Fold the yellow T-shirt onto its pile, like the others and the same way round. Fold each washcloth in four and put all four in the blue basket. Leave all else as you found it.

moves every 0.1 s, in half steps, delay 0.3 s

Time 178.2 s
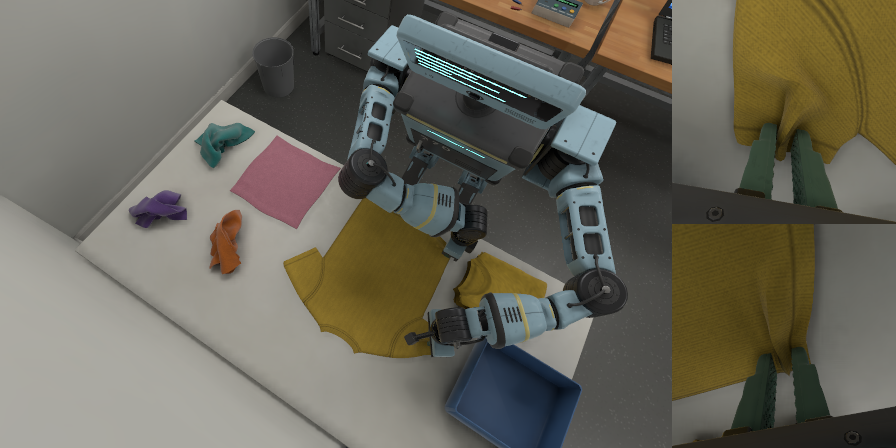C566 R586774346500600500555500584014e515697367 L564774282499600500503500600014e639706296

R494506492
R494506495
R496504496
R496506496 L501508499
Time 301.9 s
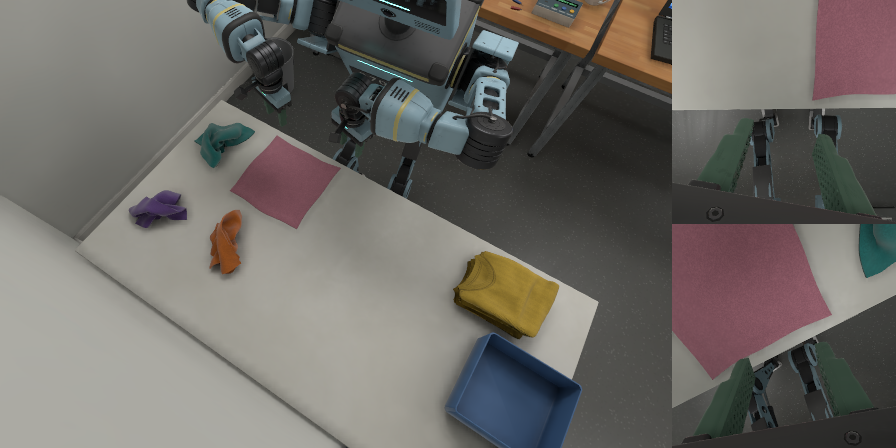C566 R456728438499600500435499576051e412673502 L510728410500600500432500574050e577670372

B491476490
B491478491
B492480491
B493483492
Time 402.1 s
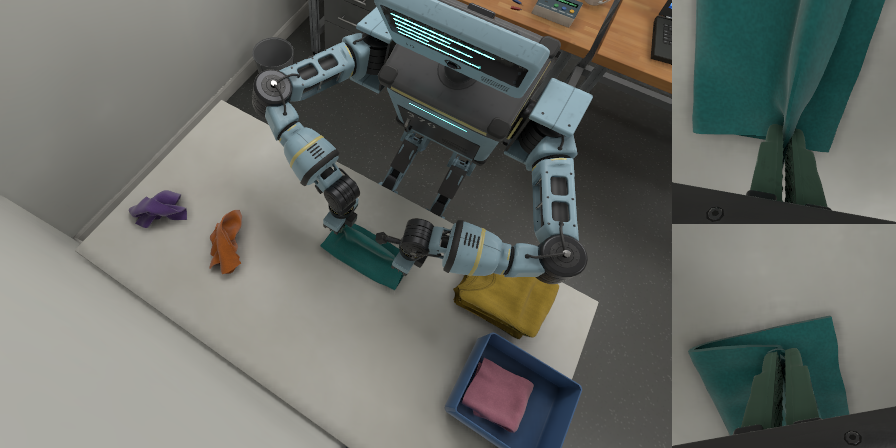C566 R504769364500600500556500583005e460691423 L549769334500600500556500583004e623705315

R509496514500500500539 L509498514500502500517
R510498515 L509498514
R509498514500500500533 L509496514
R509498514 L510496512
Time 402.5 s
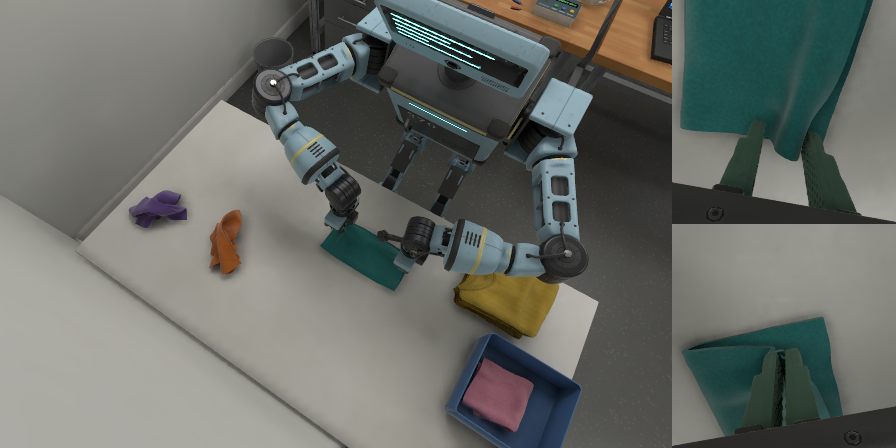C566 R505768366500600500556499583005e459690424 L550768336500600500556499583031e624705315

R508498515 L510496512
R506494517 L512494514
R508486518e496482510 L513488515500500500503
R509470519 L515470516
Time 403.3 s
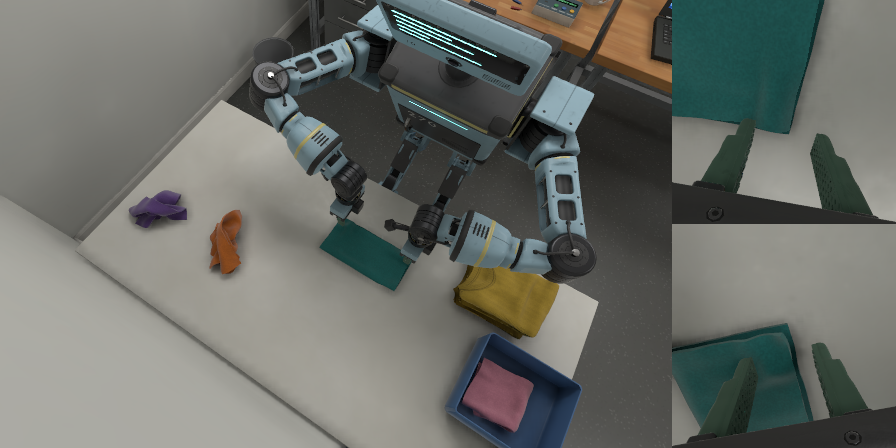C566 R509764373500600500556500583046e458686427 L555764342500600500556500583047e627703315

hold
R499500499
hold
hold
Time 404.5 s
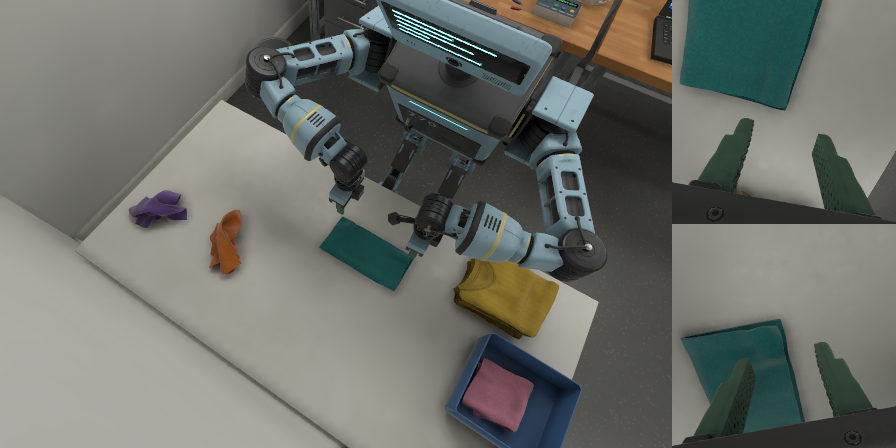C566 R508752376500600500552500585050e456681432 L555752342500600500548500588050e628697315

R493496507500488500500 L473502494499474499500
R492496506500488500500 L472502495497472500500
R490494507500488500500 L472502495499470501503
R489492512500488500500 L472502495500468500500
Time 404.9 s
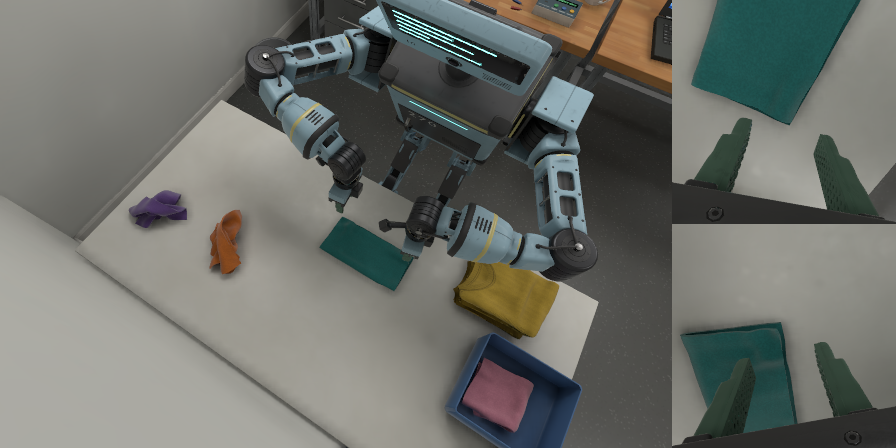C566 R507751377500600500546500589050e456681433 L550752340501600501532499595053e623697315

R488492513500486500500 L469502495500466500500
R486492515500486500500 L469502498500466500500e473494505
R486492515500486500500 L470502500500466500500
R484490518500486500500 L472502501499466501500
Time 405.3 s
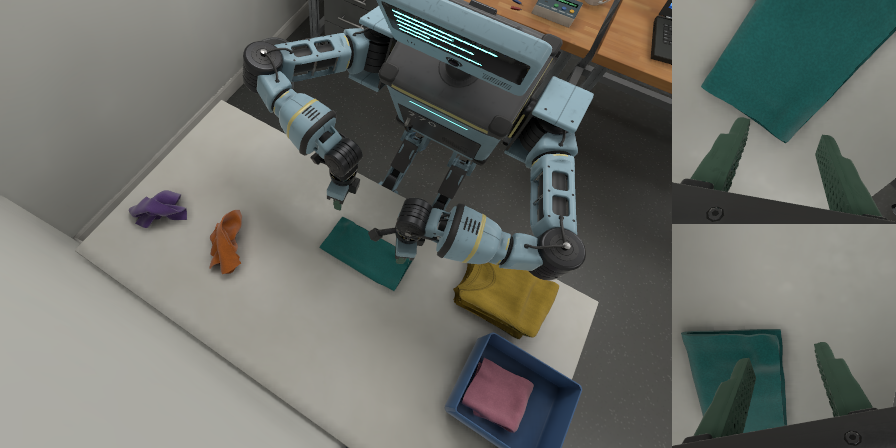C566 R505750379500600500537500593050e454681436 L543752339501600500509500600056e617698316

R482490519500486500500 L472504501499464501503
R481490518500486500500 L473504502500464500500
R481488518500484500500 L476504505500464500500
R481488520500484500500 L478504506500464500500
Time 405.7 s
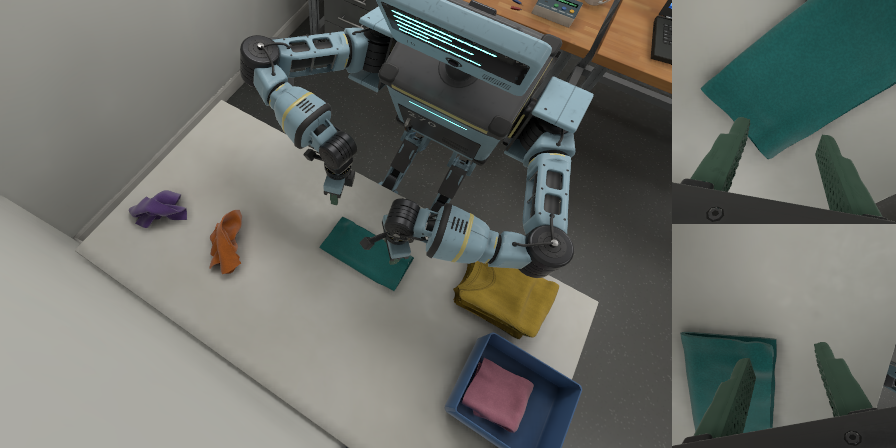C566 R501748383500600500527500596050e452680441 L537753339500600500483500598056e611697317

R481488520500484500500e494490530 L478506509500466500500
R481488520500482500500e494492530 L479508511499466501500
R480488525500478500500 L481510512497468500500
R478488529500476500500 L482516513500468500500
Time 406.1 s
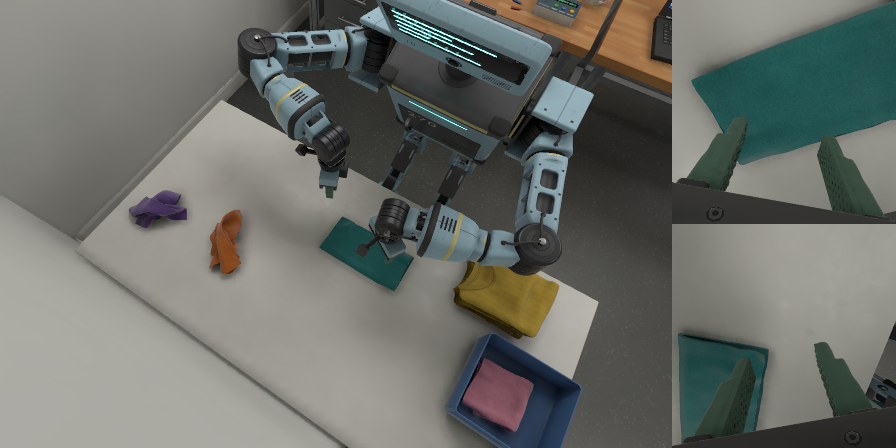C566 R497745387500600500515500599050e450680447 L531754340500600500456500590059e606699319

R477486531500476500500 L481522515500470500500
R479484532500478500500 L482526511500472500500
R480484530500480500500 L485528510500474500500
R481486529503480500500 L490528507500474500500
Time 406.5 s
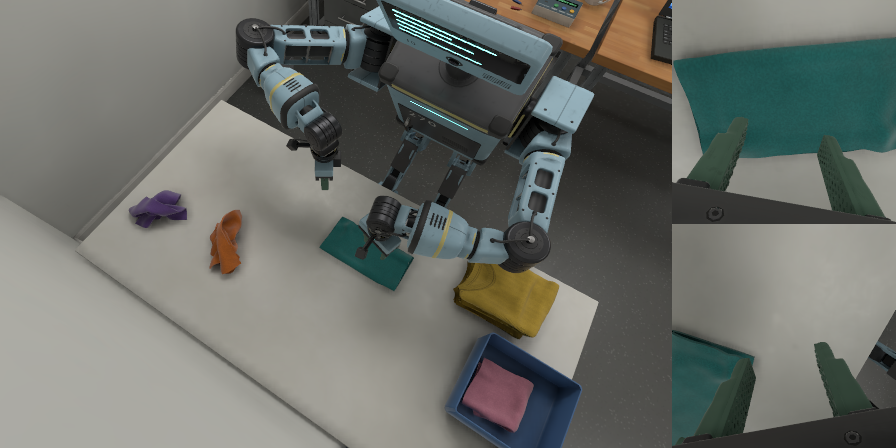C566 R492742393500600499498501600050e449680455 L527757343500600500435500576059e601700321

R484488526503482500500 L493528504500478500500e490510505
R488490522500484500500 L497530503500484500500e494510503
R489492520500486500500 L499530501499490501500e499514501
R491492516500486500500 L500532500e501516501
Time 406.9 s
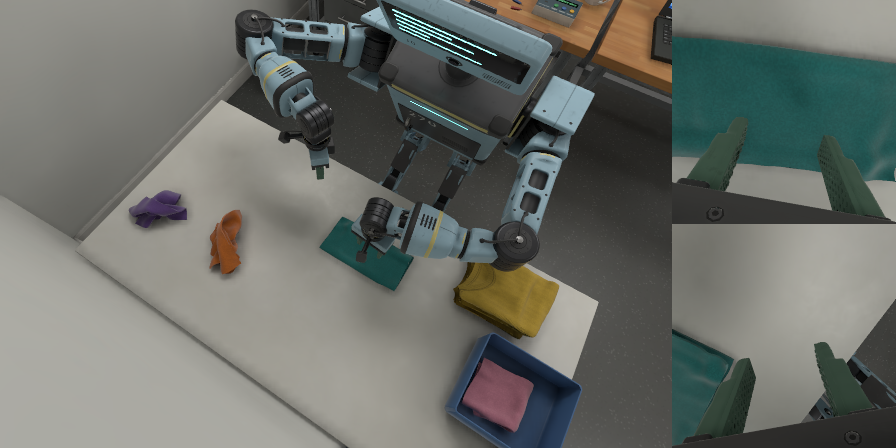C566 R488739399500600500483500598050e447680465 L524763345500600500421500561059e598704323

R493494513500490500500 L500532500
R497496506500494500500 L500520500500500500500
hold
hold
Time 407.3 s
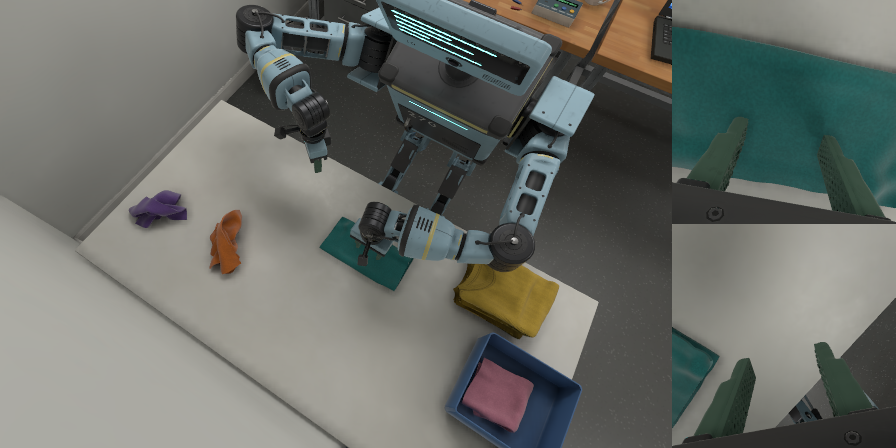C566 R486737403501600500472500596050e447681470 L524770345500600500417500556059e597707323

hold
L500502500
L500506500
L500508500
L500508500
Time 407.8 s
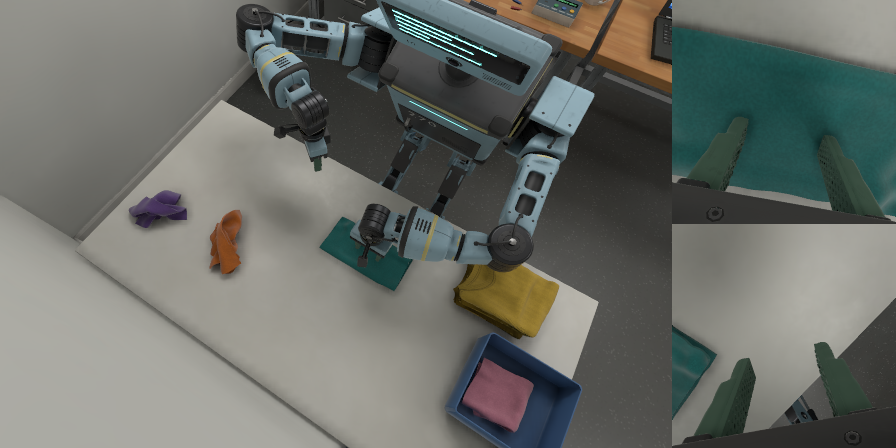C566 R486737404501600500470500595050e447681471 L524772345500600500417500556059e597708324

L500510500
L500510500
L500510500
hold
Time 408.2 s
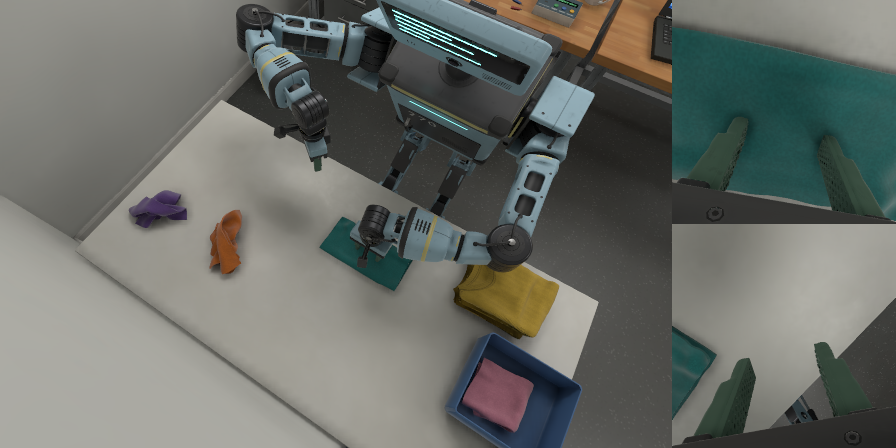C566 R486737404501600500470500596050e447681471 L524773345500600500417500556058e597709324

L500508500501500499495
hold
L501508499500500500500
L501508499
L501510499500500500495
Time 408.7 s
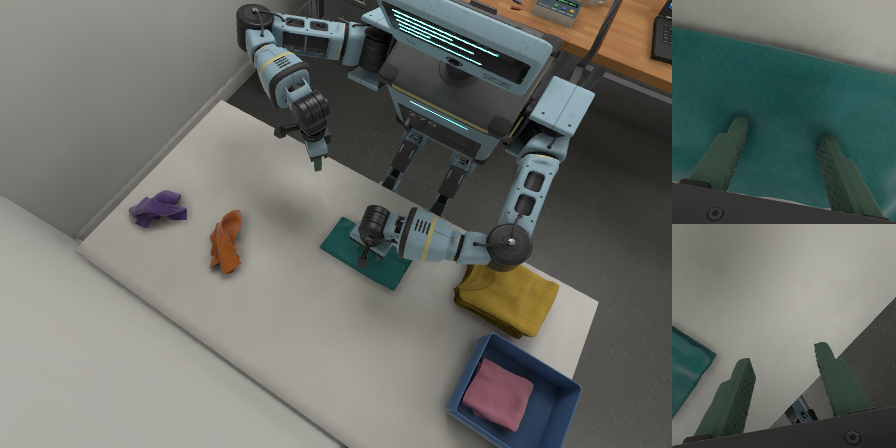C566 R486737404501600500470500596050e447681471 L524773346500600500417500556054e597709324

hold
L501508499
hold
L501508499499500499494
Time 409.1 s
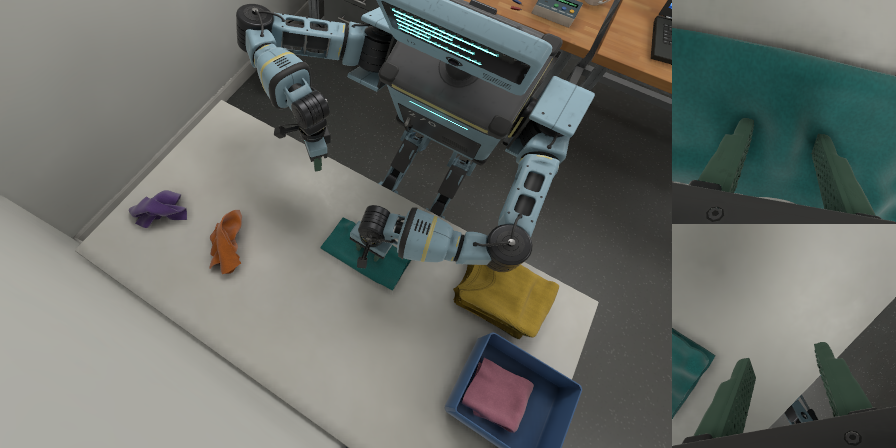C566 R486737404501600500470500596050e447681471 L524773345500600500417500557049e597709324

hold
hold
L501510501
L501510501501500499495
hold
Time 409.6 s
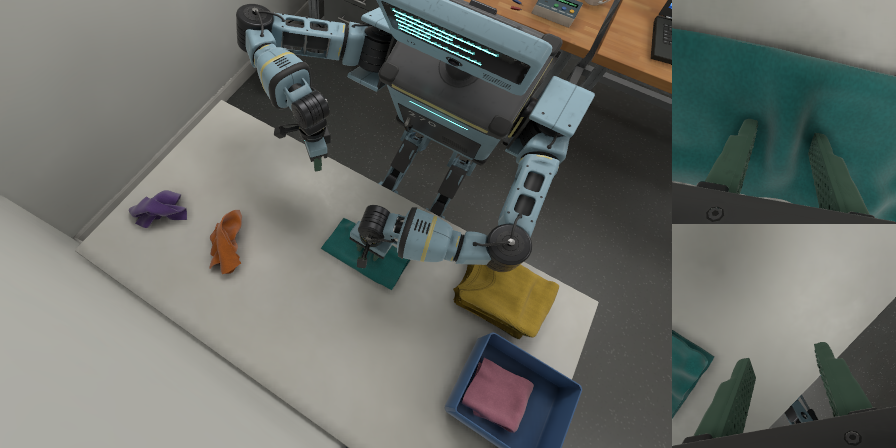C566 R486737404501600500470500596050e447681471 L524773345500600499418500557044e597709324

L503508500
hold
L501510499500500500494
hold
hold
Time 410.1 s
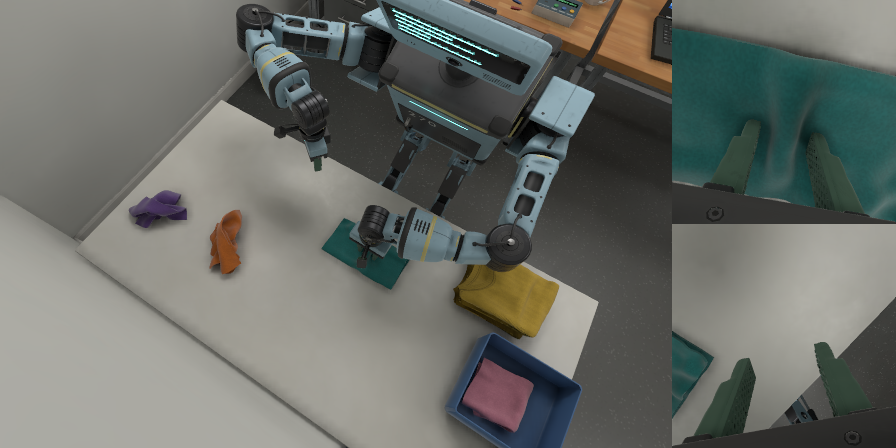C566 R486737404501600500470500596050e447681471 L524773345500600500418500557039e597709324

L503508500
L503508500501500499495
hold
L500510500
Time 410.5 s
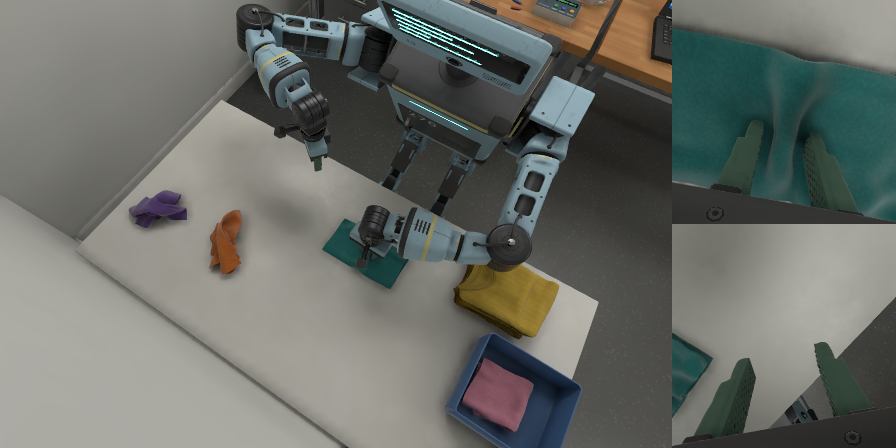C566 R486737404501600500470500596050e447681471 L524773345500600500418500557033e597709324

hold
L501508499500498500494
hold
L503510500499500499500
hold
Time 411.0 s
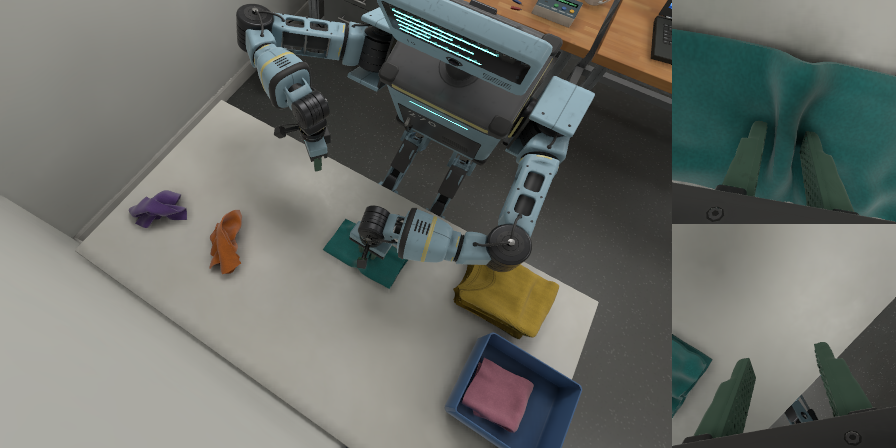C566 R486737404501600500470500596050e447681471 L524773345500600500418500557029e597709324

L503508500500500500494
hold
L501510499
L500500500500500500500
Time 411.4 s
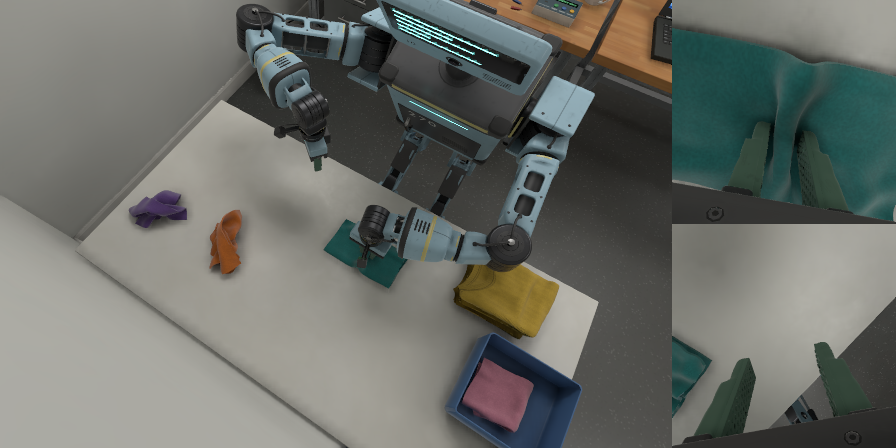C566 R486737404501600500470500596050e447681471 L524773345500600500417500556024e597709324

hold
hold
hold
hold
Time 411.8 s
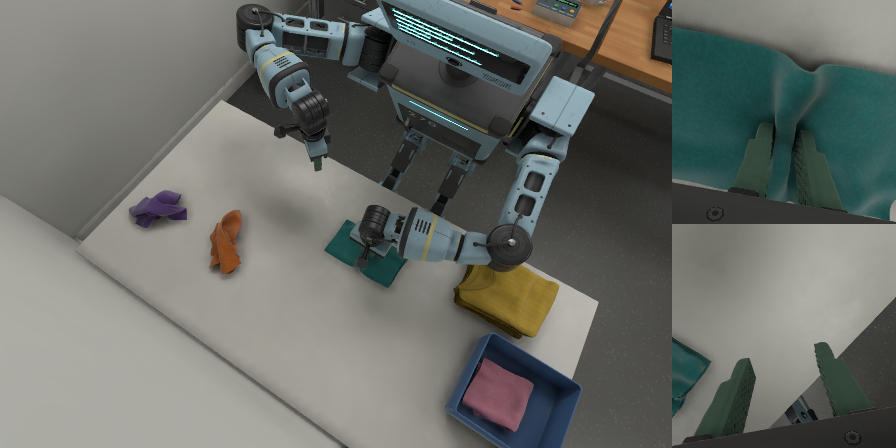C566 R486737404501600500470500596050e447681471 L524773346499600500417499556019e597709324

hold
L500506500
L500506500500500500492
L501506499
hold
L500508500500500500493
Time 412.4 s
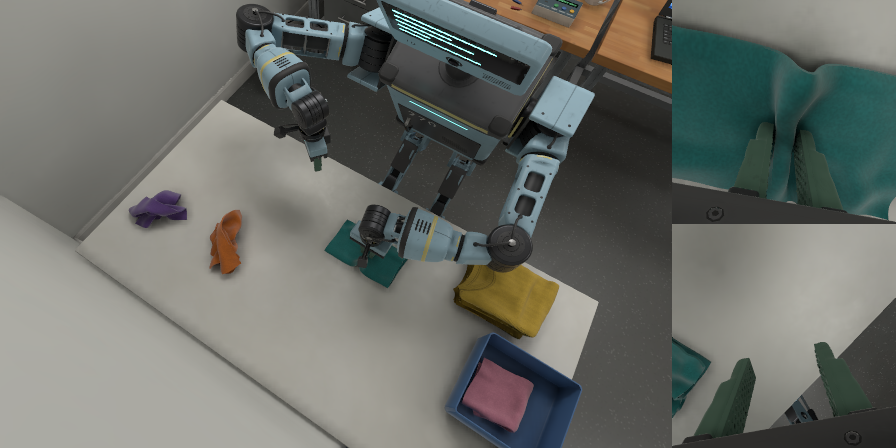C566 R486737404501600500470500596050e447681471 L524773346499600500417499556019e597709324

L500508500500500500493
L500508500501500499497
L501508499501500499495
L501508499500500500494
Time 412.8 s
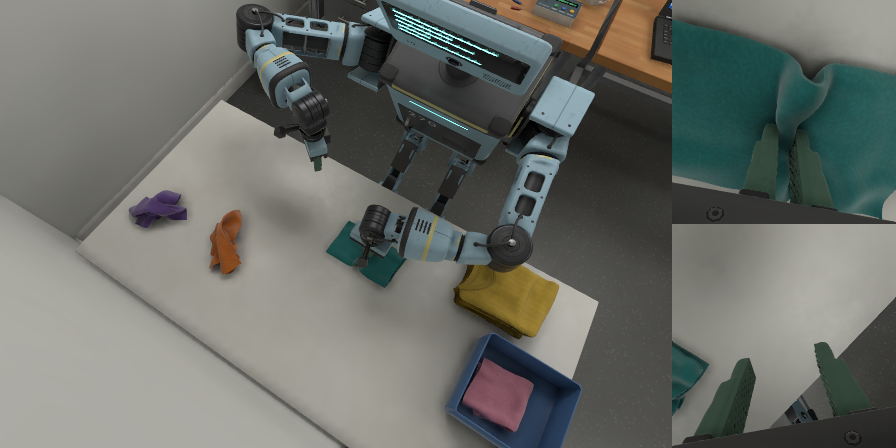C566 R486737404501600500470500596050e447681471 L524773346499600500417499556010e598709324

hold
hold
hold
hold
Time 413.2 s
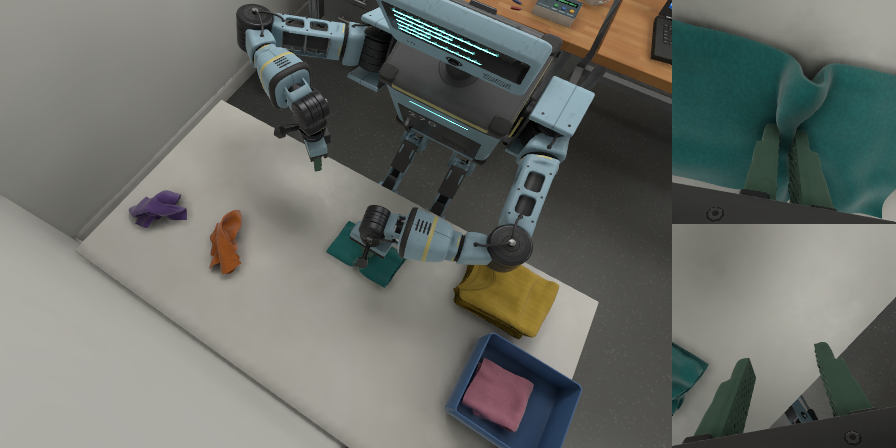C566 R486737404501600500470500596050e447681471 L524773346499600500417499556010e598709324

L500494500500500500506
L500478500500500500492
L500466500500500500494
L500456500500500500495
L500450500500500500495
L499446499501500499495
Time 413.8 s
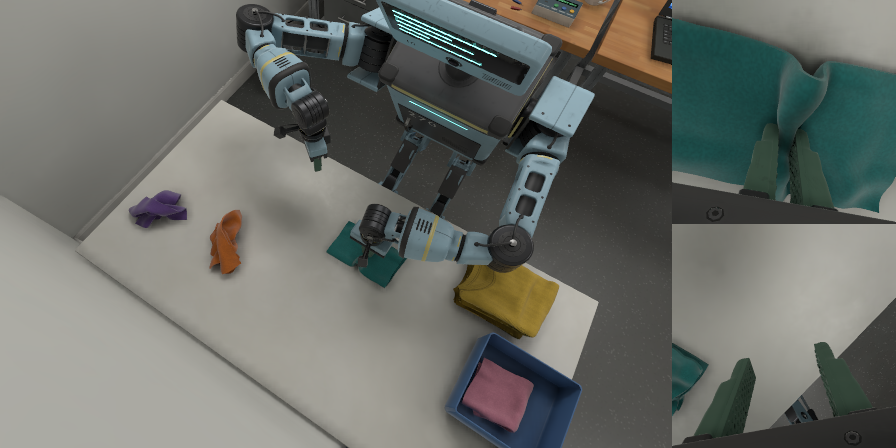C566 R486737404501600500470500596050e447681471 L524771346499600500417499556010e598708323

L499440499
L500434497e499460499
L503430491e503456497
L502428489
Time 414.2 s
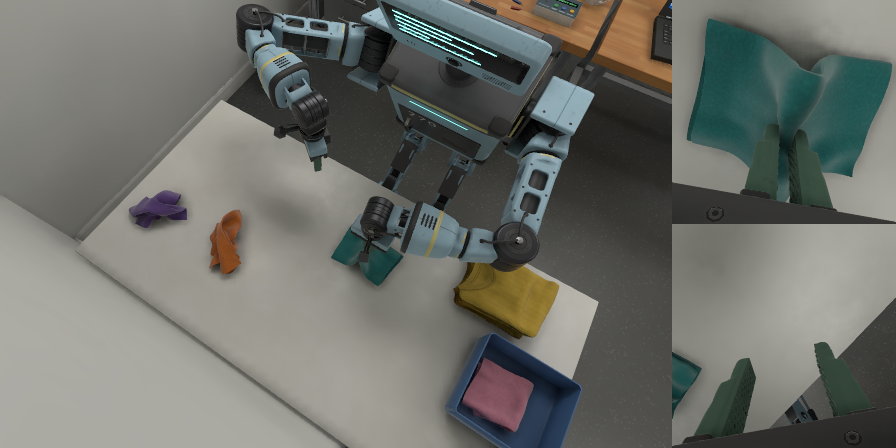C566 R486737404501600500470500596050e447681471 L524760345499600500417499556010e598703323

L505438486
L506448481
L510460474
L514468467
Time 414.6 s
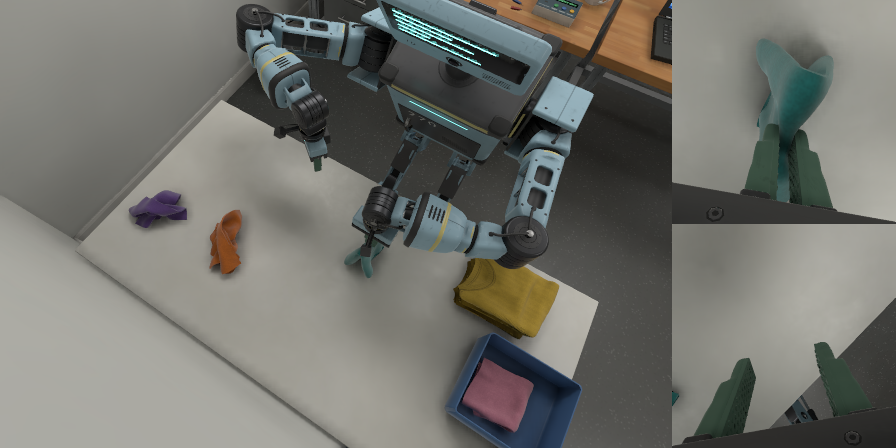C566 R486737404501600500470500596050e447681471 L524745344499600500417499556010e598695322

L520474461
L524478454
L525482450
L526486445
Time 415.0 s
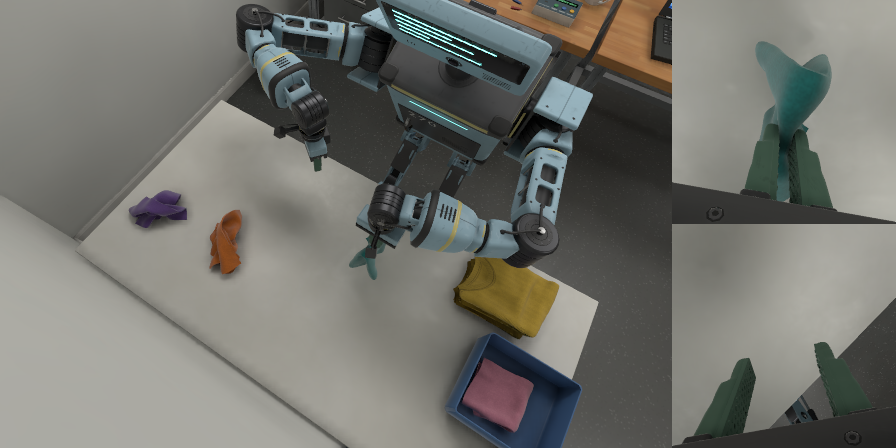C566 R486737404501600500470500596050e447681471 L526736338499600500417499556010e601691321

L528490447e534492490
L526492448e529492492
L524494454e525496493
L520496461e521498495
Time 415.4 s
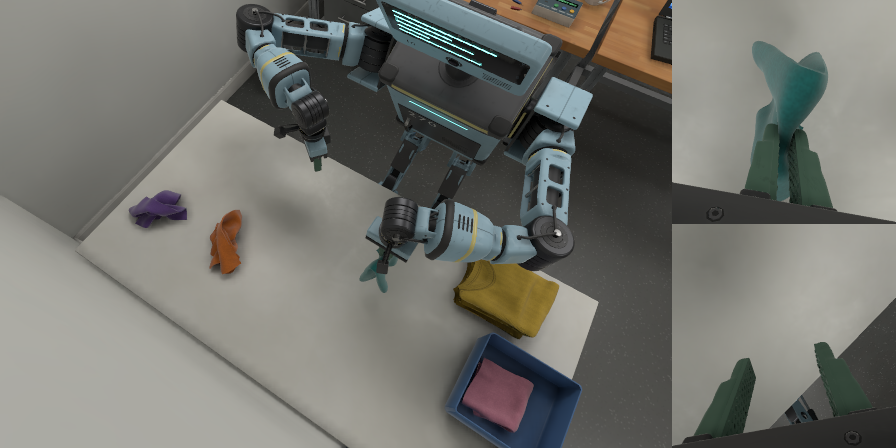C566 R486737404501600500470500596050e447681471 L532731328499600500417499556010e608689319

L512500478
L504500493
hold
hold
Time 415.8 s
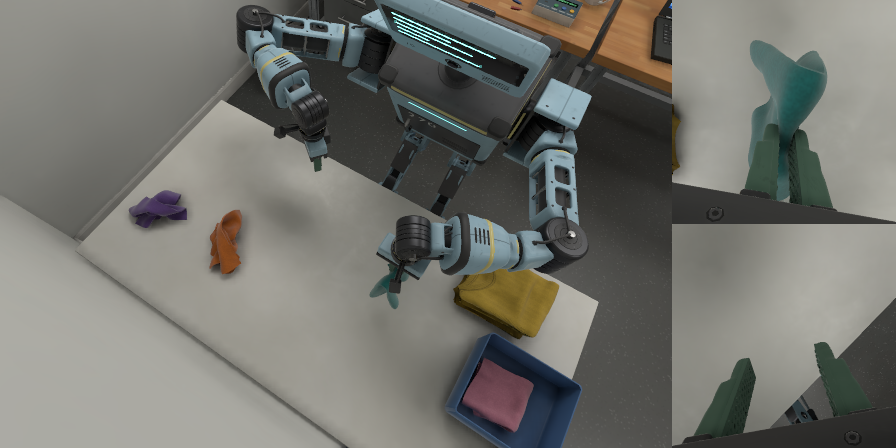C566 R486737404501600500470500596050e447682471 L537730317499600500417499556010e613688317

hold
hold
hold
hold
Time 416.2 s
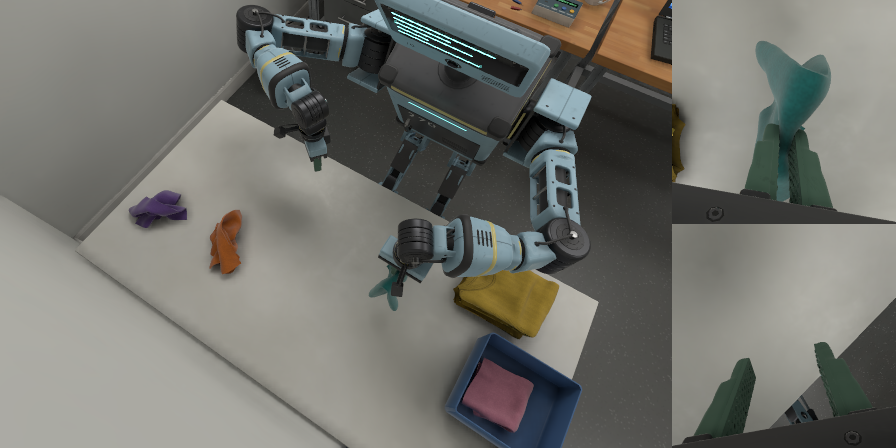C566 R485737404501600500470500596050e447682471 L538730317499600500417499556010e614688317

hold
hold
hold
hold
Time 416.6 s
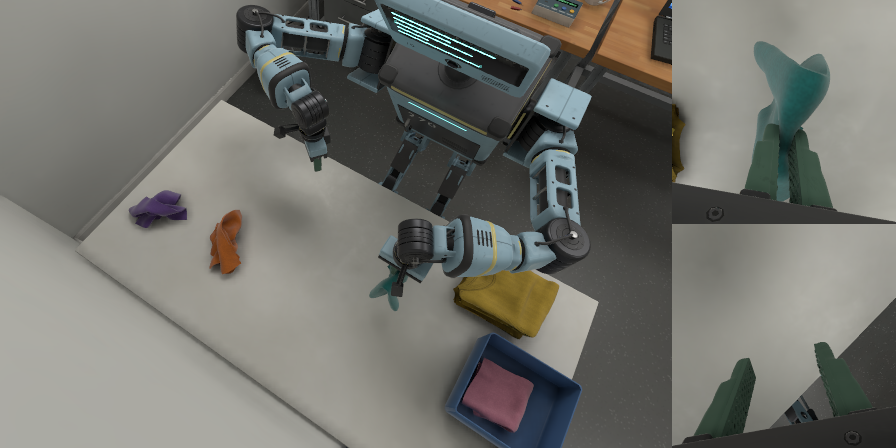C566 R486737404501600500470500596050e447682471 L538730317499600500417499556010e614688317

hold
hold
B501504500
B503510501
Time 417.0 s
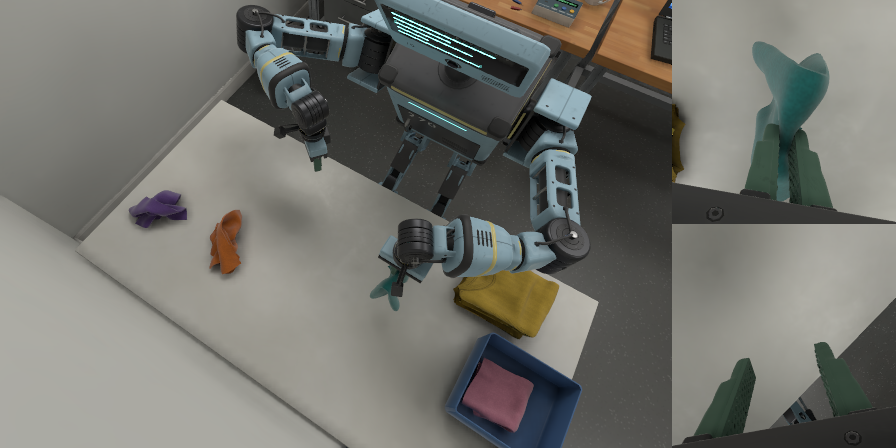C566 R486737404501600500470500596050e447682471 L538730317499600500417499556010e614688317

B505517502
B507523502
B509527502
B510531503
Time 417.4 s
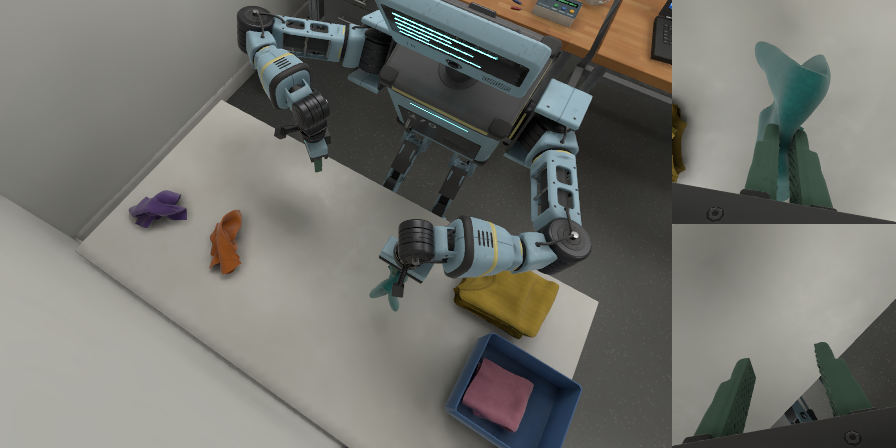C566 R486737403501600500470500595050e448682470 L539730316500600500417500556010e615688316

B510533503
B510533503
B510532503
B509530503
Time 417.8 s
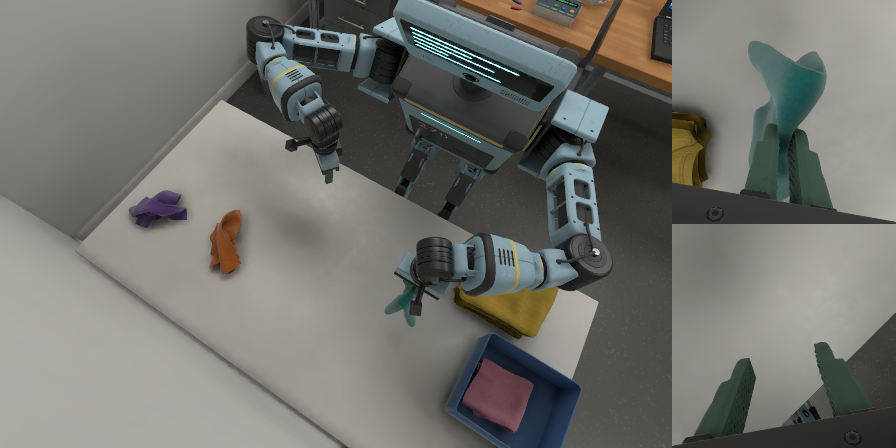C566 R494737392501600500470500595050e455682459 L547730305499600500417499556010e624688306

B507526502
B506520502
B504514501
B502507500
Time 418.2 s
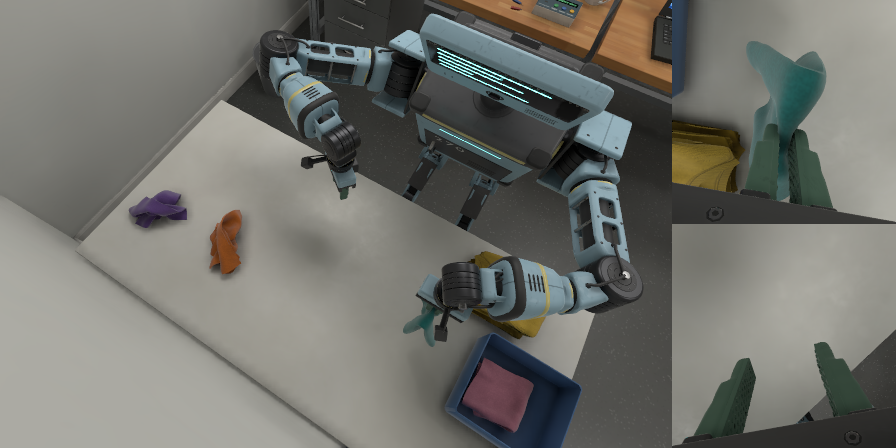C566 R504737379501600500469500595050e465682446 L558730293499600500416499555010e634688295

hold
hold
hold
hold
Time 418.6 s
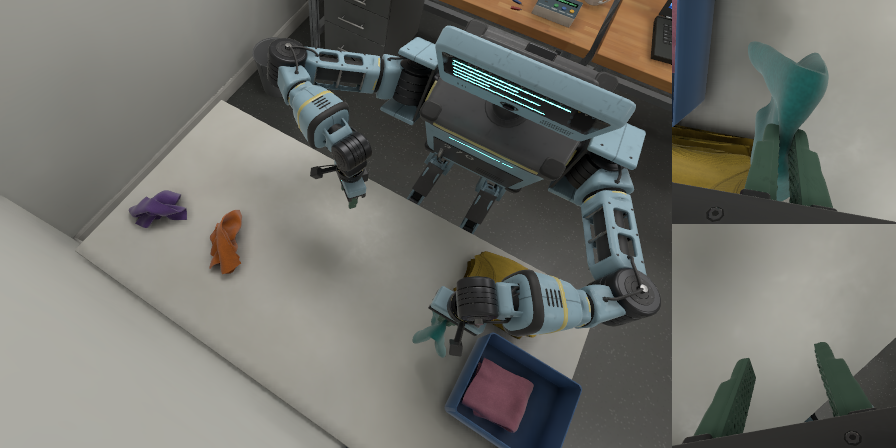C566 R509737373500600500468500595050e469682441 L563730287499600500416499555010e639688290

hold
hold
hold
hold
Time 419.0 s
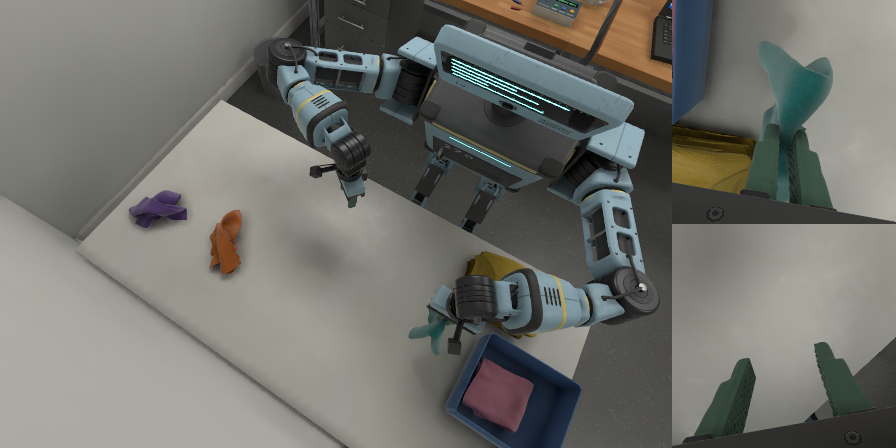C566 R509737374501600500468500595050e469682441 L563730288499600500416499555010e639688290

hold
hold
hold
hold
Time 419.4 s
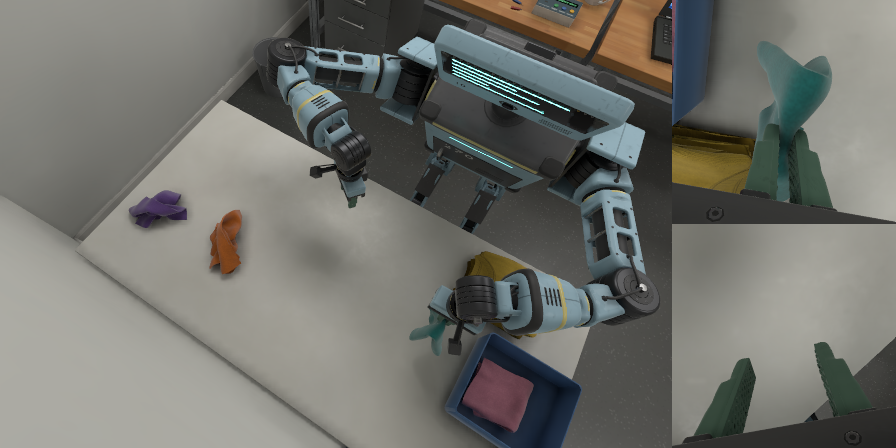C566 R509737374501600500468500595050e469682441 L563730288499600500416499555010e639688290

hold
hold
hold
hold
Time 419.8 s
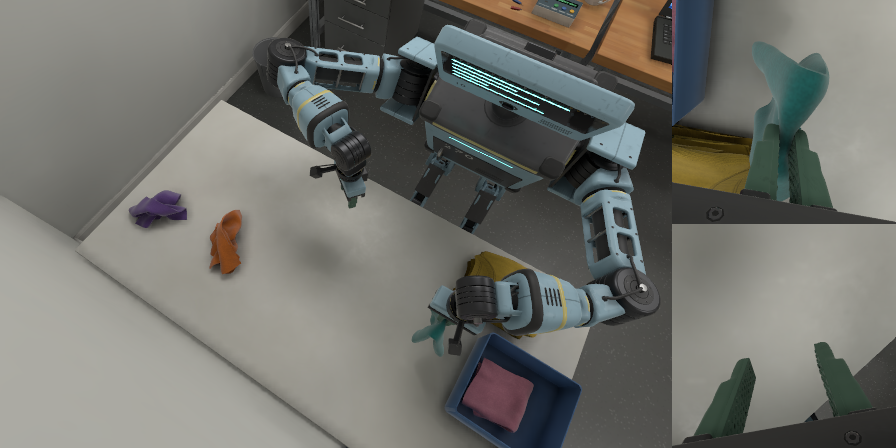C566 R509737374501600500468500595050e469682441 L563730288499600500416499555010e639688290

hold
hold
hold
hold
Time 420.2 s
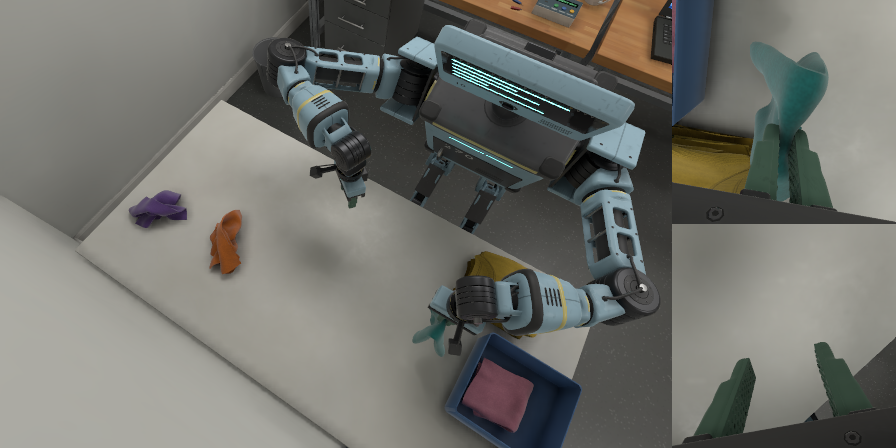C566 R509737374501600500468500595050e469682441 L563730288499600500416499555010e639688290

hold
hold
hold
hold
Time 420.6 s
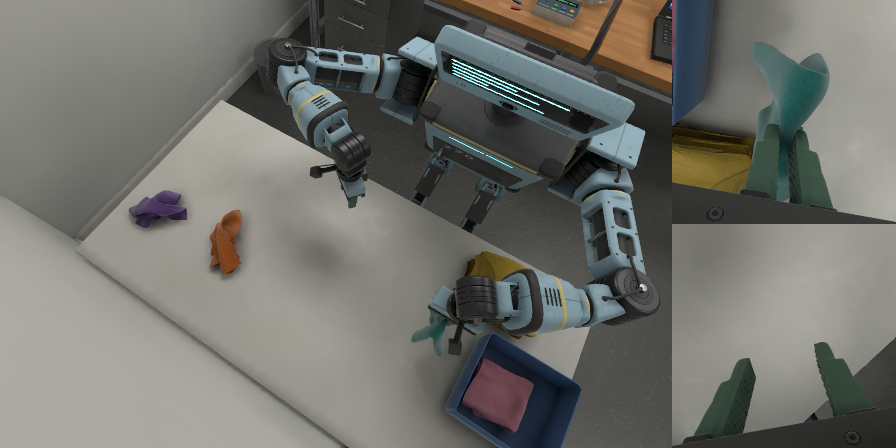C566 R509737374501600500468500595050e469682441 L563730288499600500416499555010e639688290

hold
hold
hold
hold
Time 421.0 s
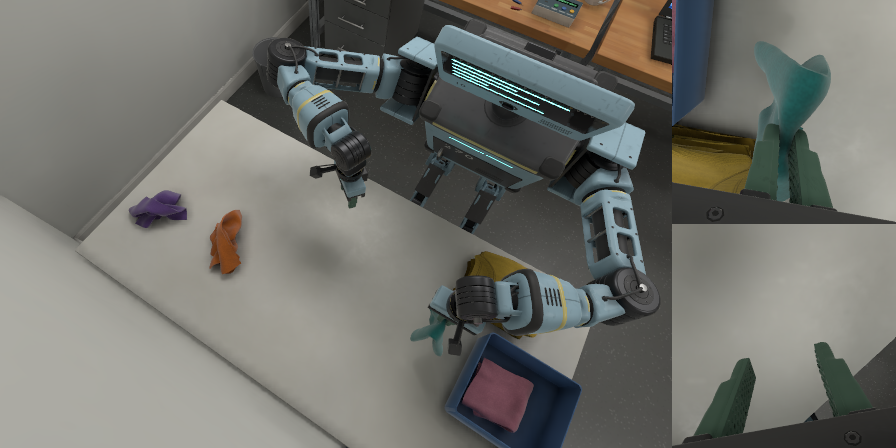C566 R509737374501600500468500595050e469682441 L563730288499600500416499555010e639688290

hold
hold
L500502489501500501508
L501504476503500506506
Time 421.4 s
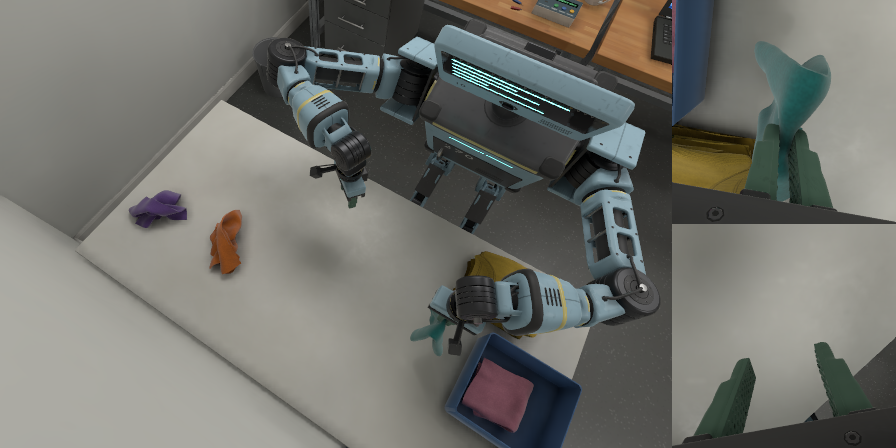C566 R509737374501600500468500595050e469682441 L563730288499600500416499555010e639688290

L502506472504500507500
L503506470504500507492
L503506470504500507496
L503506470504502507500
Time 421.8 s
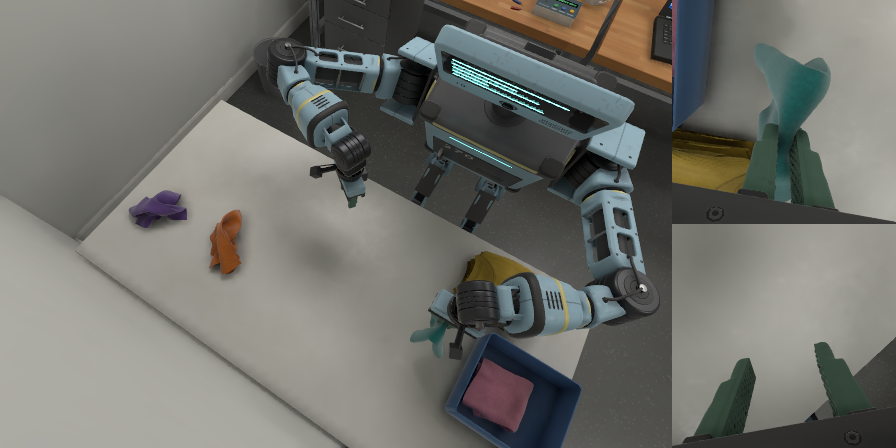C566 R509737374501600500468500595050e469682441 L563731285498600501416497555011e640689290

L506506470504502507500
L509506470504500507500
L510506471503500508500
L512506473505500510500
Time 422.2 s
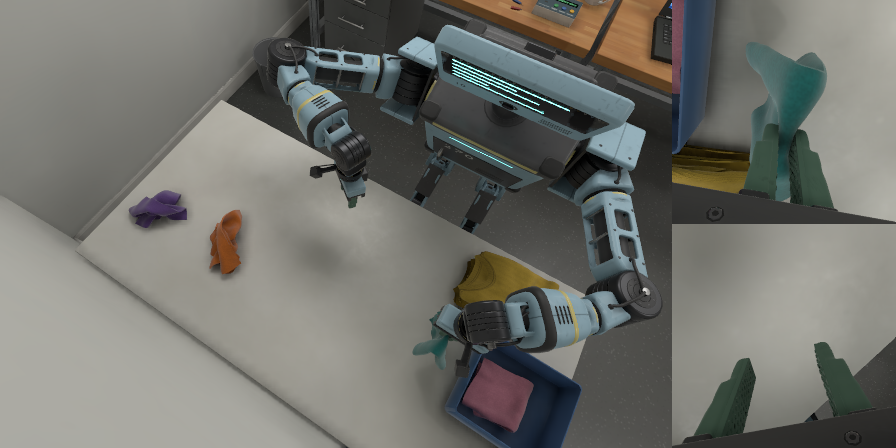C566 R509737374501600500468500595050e469682441 L563732279493600505417491555010e642691289

L516506474506500508500
L519508477506500508500
L520506478504500507500
L523506481504502507500
